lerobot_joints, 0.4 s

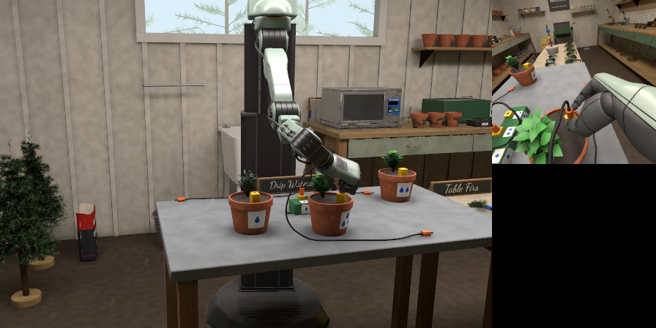R joints -5 44 45 47 -112 -54, 584 195 163, -64 7 -77, 13 99 -2, 11, tips 20 35 149, 21 78 150, 8 52 89, -13 48 80. Torso joints 719. Base. Camera 1984 -127 543, -98 1 -21, 1 100 0
{"j1.pos": -4.9, "j2.pos": 44.3, "j3.pos": 45.1, "j4.pos": 47.4, "j5.pos": -111.7, "j6.pos": -53.9, "grip.pos": 9, "thumb_x.pos": 19.7, "thumb_y.pos": 35.0, "thumb_z.pos": 148.7, "index_x.pos": 20.5, "index_y.pos": 77.6, "index_z.pos": 150.0, "middle_x.pos": 7.9, "middle_y.pos": 52.2, "middle_z.pos": 89.5, "ring_x.pos": -13.4, "ring_y.pos": 48.2, "ring_z.pos": 79.8, "t1.pos": 719.5, "forward.pos": 0.0, "left.pos": 0.0, "turn_left.pos": 0.0}

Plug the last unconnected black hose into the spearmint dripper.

{"j1.pos": -5.4, "j2.pos": 43.4, "j3.pos": 47.2, "j4.pos": 47.9, "j5.pos": -112.2, "j6.pos": -52.6, "grip.pos": 9, "thumb_x.pos": 19.5, "thumb_y.pos": 35.0, "thumb_z.pos": 148.2, "index_x.pos": 20.2, "index_y.pos": 77.7, "index_z.pos": 149.8, "middle_x.pos": 8.2, "middle_y.pos": 52.1, "middle_z.pos": 89.6, "ring_x.pos": -13.4, "ring_y.pos": 48.0, "ring_z.pos": 79.3, "t1.pos": 719.5, "forward.pos": -0.1, "left.pos": 0.0, "turn_left.pos": 0.0}
